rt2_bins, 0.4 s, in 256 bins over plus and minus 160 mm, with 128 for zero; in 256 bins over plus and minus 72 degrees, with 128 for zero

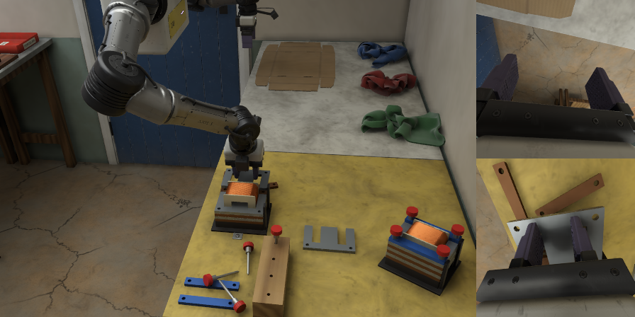R 340 -393 80, 1 29 -96, 100 -3 0, 39. L 262 364 179, 0 0 -100, 0 -100 0, 94. Base. Camera 488 -1437 793, -13 83 -54, 99 13 -4

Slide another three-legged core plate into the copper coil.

0 128 115 128 128 128 128 253 128 128 128 128 128 128 0 128 128 128
